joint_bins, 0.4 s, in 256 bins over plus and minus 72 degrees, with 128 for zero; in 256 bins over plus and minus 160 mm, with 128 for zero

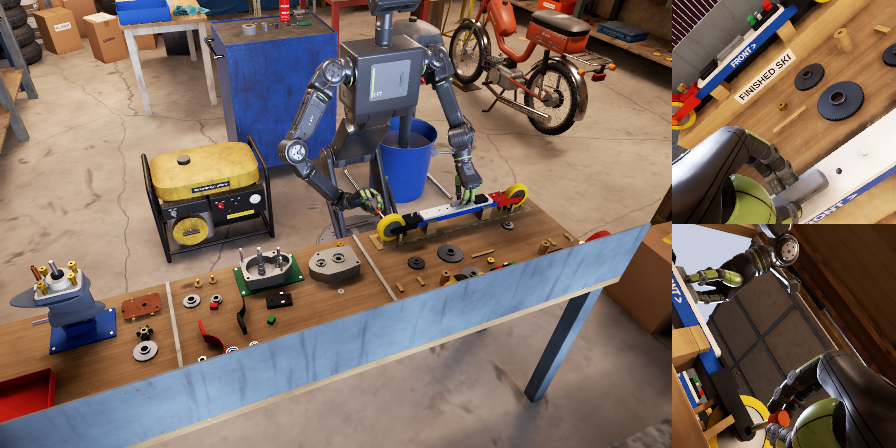R joints 34 42 -107 83 -101 -95 112, 425 -184 58, 100 0 0, 0 49 87, 8, tips 16 35 124, 24 56 125, 6 60 126, -10 43 56, -22 42 51. L joints 33 13 -35 101 9 -90 35, 532 93 101, 0 1 -100, -100 2 0, 11, tips 15 -33 124, 23 -60 125, 6 -59 124, -10 -43 56, -22 -42 51. Torso joints 442. Base. Camera 1602 -834 1089, -71 30 -64, 37 93 1

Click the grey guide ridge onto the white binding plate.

128 128 128 128 128 128 128 0 128 128 128 128 128 128 128 128 128 128 128 128 128 128 128 127 128 128 127 127 130 128 0 128 128 128 128 128 128 128 128 128 128 128 128 128 128 128 128 128 128 128
